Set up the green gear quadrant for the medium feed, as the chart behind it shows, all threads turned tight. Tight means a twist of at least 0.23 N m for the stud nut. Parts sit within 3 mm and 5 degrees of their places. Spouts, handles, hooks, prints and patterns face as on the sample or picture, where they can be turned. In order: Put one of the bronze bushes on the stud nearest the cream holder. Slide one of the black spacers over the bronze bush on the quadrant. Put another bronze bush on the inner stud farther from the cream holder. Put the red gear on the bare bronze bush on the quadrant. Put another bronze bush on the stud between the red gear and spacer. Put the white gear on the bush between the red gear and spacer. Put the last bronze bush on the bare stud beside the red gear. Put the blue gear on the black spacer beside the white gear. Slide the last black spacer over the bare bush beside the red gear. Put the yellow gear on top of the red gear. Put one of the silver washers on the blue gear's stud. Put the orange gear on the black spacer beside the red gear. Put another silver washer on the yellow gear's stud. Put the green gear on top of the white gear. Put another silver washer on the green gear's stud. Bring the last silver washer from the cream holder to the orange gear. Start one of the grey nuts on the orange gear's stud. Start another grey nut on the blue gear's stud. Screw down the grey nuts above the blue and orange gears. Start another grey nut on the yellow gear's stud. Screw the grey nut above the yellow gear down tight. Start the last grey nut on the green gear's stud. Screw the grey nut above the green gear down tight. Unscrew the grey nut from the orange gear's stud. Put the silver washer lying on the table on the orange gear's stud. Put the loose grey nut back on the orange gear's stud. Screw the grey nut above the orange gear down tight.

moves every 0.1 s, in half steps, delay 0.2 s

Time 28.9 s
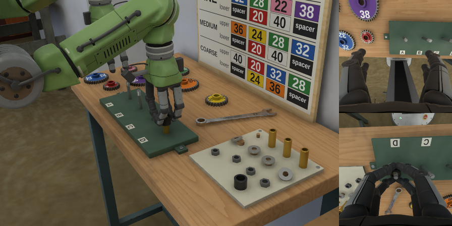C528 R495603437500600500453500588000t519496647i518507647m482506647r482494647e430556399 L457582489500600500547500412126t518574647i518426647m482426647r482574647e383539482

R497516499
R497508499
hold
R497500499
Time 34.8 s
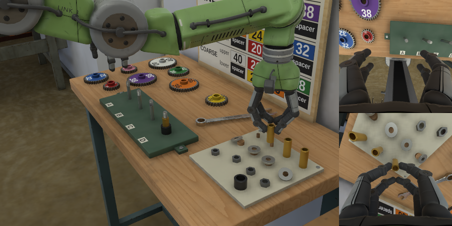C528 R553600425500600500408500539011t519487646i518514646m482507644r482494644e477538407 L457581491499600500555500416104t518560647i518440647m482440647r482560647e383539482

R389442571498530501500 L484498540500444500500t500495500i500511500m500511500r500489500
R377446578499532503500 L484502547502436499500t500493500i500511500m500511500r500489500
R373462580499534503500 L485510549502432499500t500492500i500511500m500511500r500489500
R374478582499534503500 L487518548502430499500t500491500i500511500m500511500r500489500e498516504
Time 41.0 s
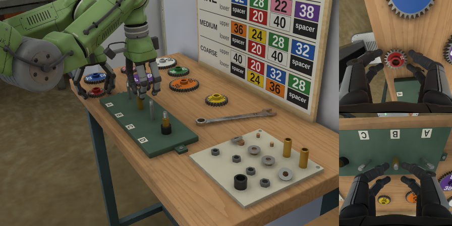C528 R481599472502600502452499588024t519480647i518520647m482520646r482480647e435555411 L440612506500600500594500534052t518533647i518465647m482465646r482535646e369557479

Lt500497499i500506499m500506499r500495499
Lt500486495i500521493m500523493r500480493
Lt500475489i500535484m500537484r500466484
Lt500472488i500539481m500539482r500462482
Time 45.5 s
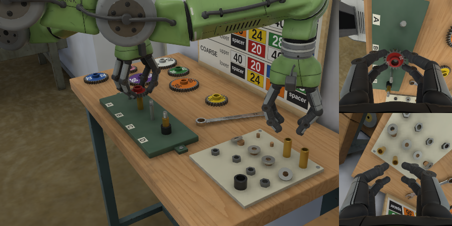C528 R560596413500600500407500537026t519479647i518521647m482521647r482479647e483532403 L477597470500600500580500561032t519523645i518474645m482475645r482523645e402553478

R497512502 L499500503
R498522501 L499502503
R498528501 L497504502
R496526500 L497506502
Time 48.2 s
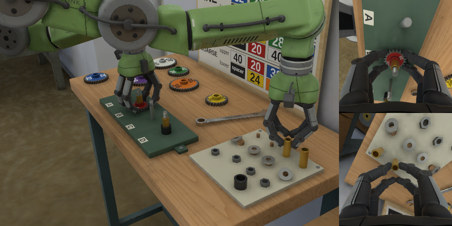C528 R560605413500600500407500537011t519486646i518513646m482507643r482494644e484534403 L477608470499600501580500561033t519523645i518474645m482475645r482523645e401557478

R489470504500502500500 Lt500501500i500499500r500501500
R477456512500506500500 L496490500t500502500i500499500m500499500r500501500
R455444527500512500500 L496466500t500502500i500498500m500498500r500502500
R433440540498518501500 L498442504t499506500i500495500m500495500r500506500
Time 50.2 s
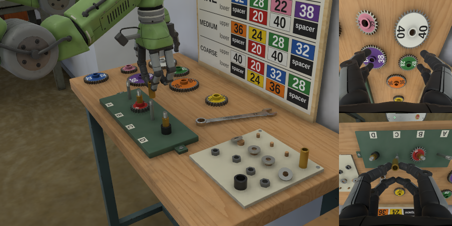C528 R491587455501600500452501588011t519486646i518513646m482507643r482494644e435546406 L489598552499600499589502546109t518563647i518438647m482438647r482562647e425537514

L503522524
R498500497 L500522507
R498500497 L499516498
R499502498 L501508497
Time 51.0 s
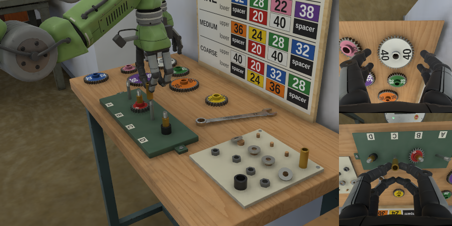C528 R490588456500600500452500588011t519486646i518513646m482507643r482494644e435547406 L490605564499600500589501545109t518563647i518438647m482438647r482562647e428535519

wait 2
R500500496 L500498496
L499498494
R500500496
hold
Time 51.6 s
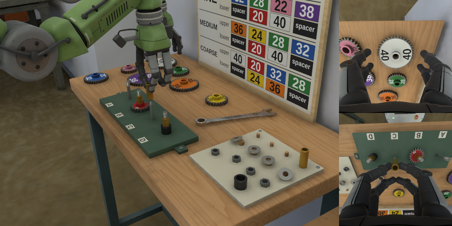C528 R490588456500600500452500588011t519486646i518513646m482507643r482494644e435547406 L491605563500600500589500545109t518563647i518438647m482438647r482562647e428535518

L499496498
hold
L497498499
R499500498501500497500 L497502499
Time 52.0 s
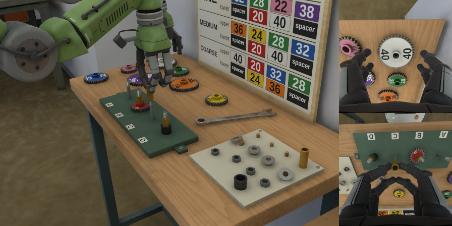C528 R490588455500600500452500588011t519486646i518513646m482507643r482494644e435547406 L491605563500600500589500545109t518563647i518438647m482438647r482562647e428535518

R497504499 L498508501
R497508499 L498512501
R499516498 L497516499
R499526498 L497518499
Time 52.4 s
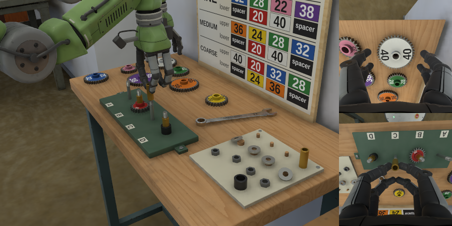C528 R490589456501600500452500588011t519486646i518513646m482507643r482494644e434548405 L491606563499600500589500545109t518563647i518438647m482438647r482562647e428535519

R499536498 L499516498
R499542498 L498516497
R499544498 L498514497
R498538497 L499512498
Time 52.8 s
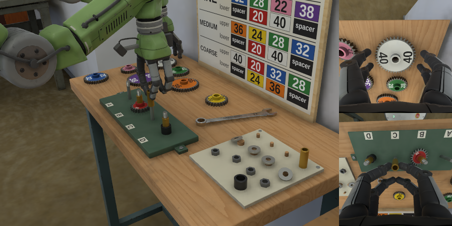C528 R490595456501600500452500588011t519486646i518513646m482507643r482494644e434551405 L490610564499600500589501545109t518563647i518438647m482438647r482562647e429535519

R499528498 L499510498
R499516498 L497508499
R497508499 L496506498
hold
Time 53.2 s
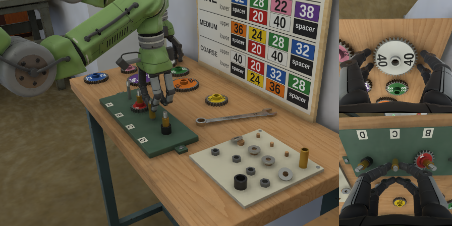C528 R490602456501600500452501588011t519486646i518513646m482507643r482494644e433554404 L491613564500600500589500545109t518563647i518438647m482438647r482562647e429535520

R499500498 Li500500499
hold
hold
Rt500503499i500495499m500499500r500501500 Lt500494500i500505500m500505500r500494500
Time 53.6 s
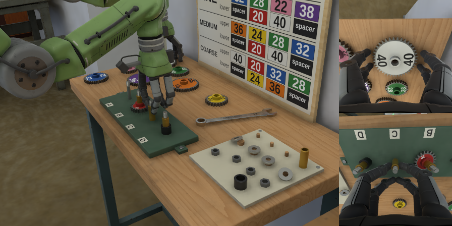C528 R490603456501600500452500588011t519486646i518513646m482507643r482494644e433554404 L491613564500600500589500545109t518563647i518438646m482437647r482562646e429535520

Rt500499500i500499500m500499500r500501500 L495506496500502500500t500488500i500510500m500511500r500489500
R499494498i500501500m500501500r500499500 Li500513500m500512500r500487500
R499488498t500498500i500501500m500502500r500498500 L495506496500500500500t500491500i500507500m500512500r500494500
R499480498t500498500i500502500m500503500r500497500 Lt500496500i500501500m500506500r500494500
R498478501t500497500i500502499m500503500r500497500 L496506498t500500501i500511501m500510501r500490501
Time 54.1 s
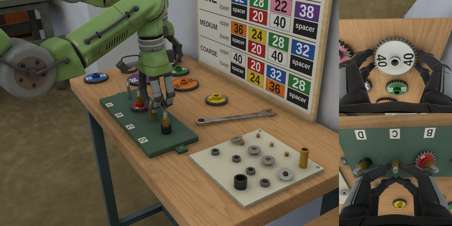C528 R490602455501600500452500588014t519485646i518515647m482508644r482493644e433554404 L491613564500600500590500544094t518554647i518444646m482443646r482555646e429535520

R500484500t500496500i500505499m500507501r500491501 Lt500487501i500529499m500528500r500471499
Rm500508502r500491502 Lt500474499i500547494m500545495r500455494
Ri500503500m500508502r500491502 Lt500470497i500550491m500549492r500451490
Rt500499500m500506502
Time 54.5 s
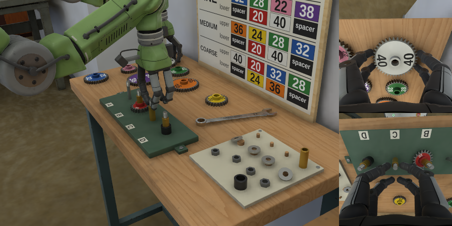C528 R490599455501600500452500588021t519481647i518518646m482513644r482487645e434553405 L491613564500600500590500544092t518554647i518446646m482446646r482553646e429535520

Rr500497501 Li500548491m500547492
Lt500472498i500546492m500545493r500453492
Rr500499500 Lt500475498i500544493m500543494r500456493
Rr500499500 Lt501477499i500541495m500540495r500459494
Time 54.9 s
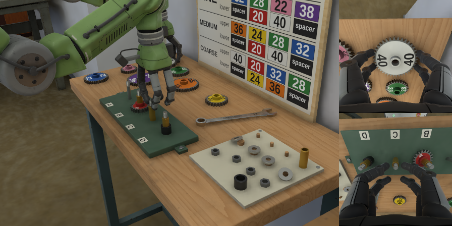C528 R490599455501600500452500588024t519480647i518520646m482520646r482480646e434553405 L491612564500600500590500544091t518553647i518447646m482447646r482553646e429535520

Lt501479500i500538496m500537497r500461496
Lt501480500i500536497m500535497r500463496
R501500502 Lt500481500i500535497m500534498r500464497
Li500534497m500533498
R498498501 Lr500464497
hold
R499496498t500499500i500501500m500501500r500499500 L496506498
R501492497 L496504498
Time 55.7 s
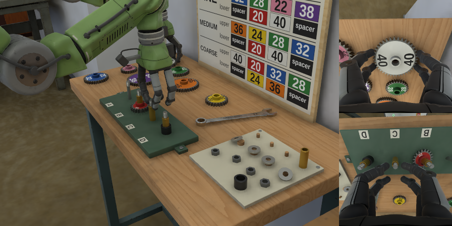C528 R490599456501600500452500588024t519480647i518520646m482520646r482480646e434552405 L491612564500600500590500544091t518554647i518447646m482447646r482553646e429535520

R504480495 L496500498t501480499i500535496m500534497r500463496
R513468490 L496494498
R528464481 L497484490
R542472468 L498472480
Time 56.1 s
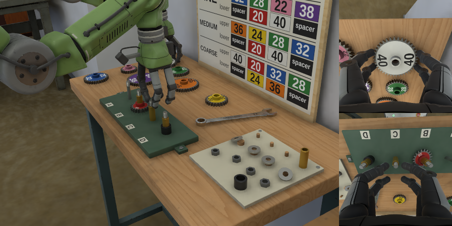C528 R491596455501600500452500588026t519479647i518521646m482521646r482479647e434551405 L491612564500600500590500544091t518554647i518447646m482447646r482553646e429535519

R557482454 L498460457
R570492446 L497454425
R579496441 L495456391
R582498439500500500500 L497456371500498500500
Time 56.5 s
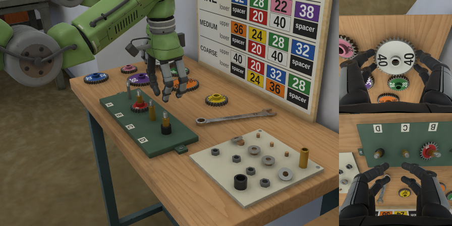C528 R501591449501600500452500588026t519479647i518521646m482521646r482479647e440548406 L490608558500600500590500545091t519554647i518447646m482447646r482553646e425540513

R584498438 L495460359
R584500438 L495460356
R583500441 L495462356
R583498441 L495462359498498501500
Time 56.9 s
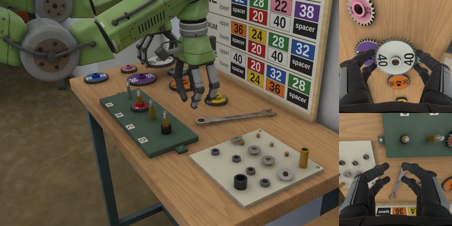C528 R518591436500600501452499588026t519479647i518521646m482521646r482479647e450546406 L489600532501600501589499545091t519554647i518447646m482447646r482553646e417546499

R583498441 L494464357
R582500439 L495468356
R582502442 L495474356
R583504441 L495480356498498501500
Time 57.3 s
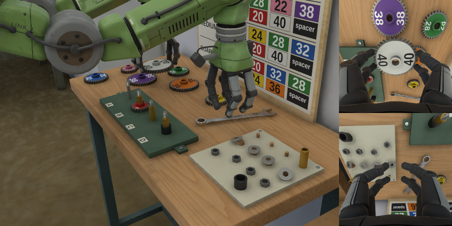C528 R536591424500600500452499588026t519479647i518521646m482521646r482479647e464542404 L488593503500600501589499546091t519554647i518447646m482447646r482553646e413548487

R583504443 L494488357
R581506445499500498500 L493494360
R576504448 L494500373
R566504454 L495508394
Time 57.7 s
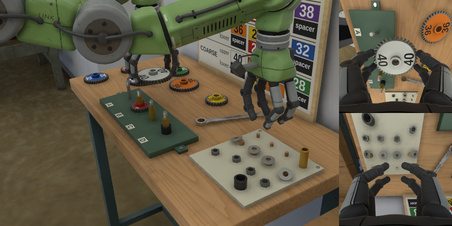C528 R553593411500600500452499588026t519479647i518521646m482521646r482479647e479536401 L487591474500600501588500547091t519554647i518447646m482447646r482553646e412548478

R551504465 L494516424
R535506477 L495520456
R519506489499502498500 L497518483
R507504496 L496512498
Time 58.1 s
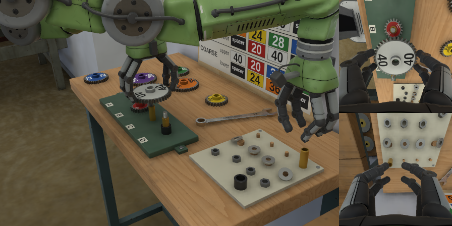C528 R566594402499600500452499588026t519479647i518521646m482521646r482479647e489528398 L486594454500600501588500547091t519554647i518447646m482447646r482553646e413550472

R500504500 L497504502
R496504500 L497500499
R496502500 L497500499
hold
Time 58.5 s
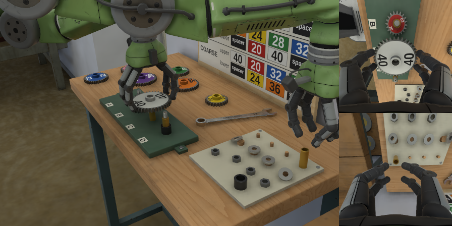C528 R568596401499600500453500588026t519479647i518521646m482521646r482479647e491527397 L486597453500600500588500547091t519554647i518447646m482447646r482553646e413551472

R496500500
hold
hold
hold
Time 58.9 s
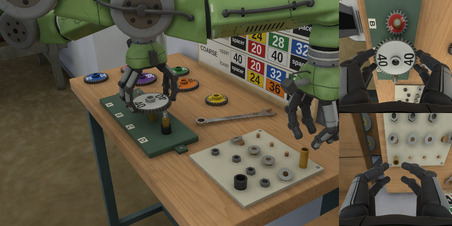C528 R568597401500600500453500588026t519479647i518521646m482521646r482479647e491528397 L486597453500600500588500547091t519554647i518447646m482447646r482553646e413551472

hold
hold
R494494501 L497496502
hold
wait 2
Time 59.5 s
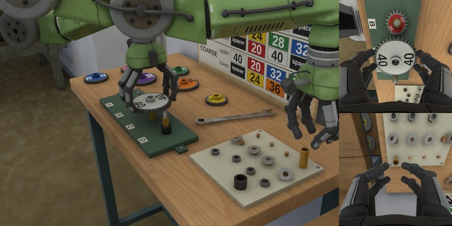C528 R568596401500600500453500588026t519479647i518521646m482521646r482479647e490528398 L486597453500600500588500547091t519554647i518447646m482447646r482553646e412551472

R495504503 L497496502500496500500
R495512503 L498498501500494500500
R495522503 L498500501
R496526500 L498502501
R496526500 L497504502
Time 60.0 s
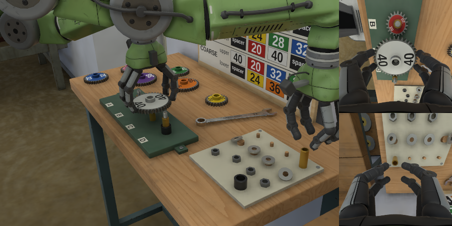C528 R568598401500600500453500588026t519479647i518521646m482521646r482479647e491529398 L486598454500600500587500549091t519554647i518447646m482447646r482553646e413551472

R497520499 L496504500
R496514500 L497502499
R496508500
hold
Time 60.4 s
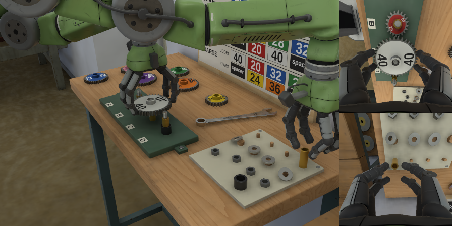C528 R568604401500600500453500588026t519479647i518521646m482521646r482479647e491529398 L486599454500600500587500549091t519554647i518447646m482447646r482553646e412552472

hold
hold
Rt500505500i500496500m500495500r500505500 L497506502
L497518502
Rt500505500i500496500r500505500 L496526500
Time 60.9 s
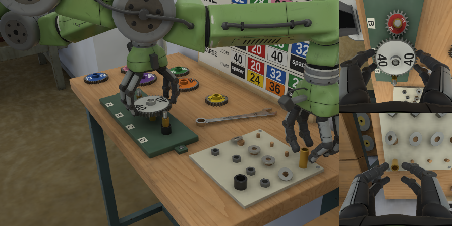C528 R568605401500600500453500588026t519479647i518521646m482521646r482479647e491529398 L486599454500600500587500549091t519554647i518447646m482447646r482553646e412552472

Rt500505500i500496500m500495500r500505500 L497526499
Ri500496500m500496500r500504500 L498520501
Ri500496500 L497514502
Rt500502499i500496499m500497499r500504499 L497508502
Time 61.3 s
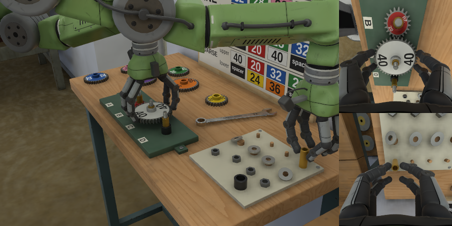C528 R568605401500600500453500588015t519486647i518516646m482515647r482485647e491529398 L486606454499600500587501549091t519554647i518447646m482447646r482553646e412554472

Rt500504498i500494498m500495498r500506498 L496508500
hold
Rt500506498i500493497m500494498r500505498
Ri500492497
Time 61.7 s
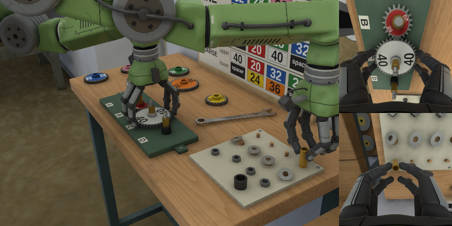C528 R568605401500600500453500588012t519487646i518515646m482511645r482490645e491529398 L486608454500600500587500549091t519554647i518447646m482447646r482553646e411554472

hold
L498500501t500486500i500527499m500526499r500472499
Rt500504499i500495499m500502501r500499501 Lt500495501i500509501m500509501r500490501
Lt500501500i500499500m500499500r500501500
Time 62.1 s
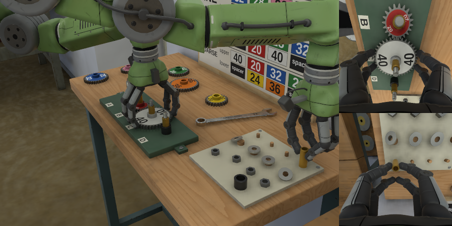C528 R568605401500600500453500588011t519487646i518515646m482507644r482493644e491529398 L486608454500600500587500549091t519554647i518447646m482447646r482553646e411554472

L497494502t500501500i500499500m500499500r500501500
L497488502t500502500i500498500m500498500r500501500
L497480499t500502500i500498500m500498500r500502500
L497476499t500505500i500495500m500495500r500505500
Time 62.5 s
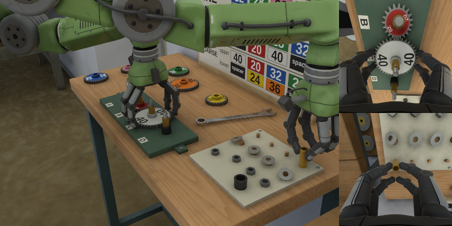C528 R568605401500600500453500588012t519487647i518515647m482509645r482491645e491529398 L486607454500600500587500549095t518556647i518445646m482445646r482555646e411554472

Rt500502499i500496498m500501500r500499500 L496484500i500495500r500505500
Rm500502500r500498500
Ri500497499m500502501
Rm500501500r500499500
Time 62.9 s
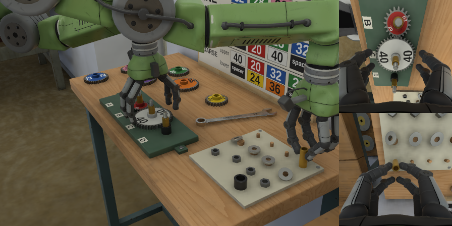C528 R568605401500600500453500588012t519487647i518515646m482509645r482491645e491529398 L486604454500600500587500549105t518560647i518440646m482440646r482560646e412553472

Rt500504498i500495498m500498499r500502499 Lt500495499i500504500m500503500r500496500
R497492502m500498499 L497498502t500494499i500506500m500505500r500494500
R495486503i500494498 L492496507m500505500
R487468510t500504499r500501500 L485492518i500506500m500506500r500494500
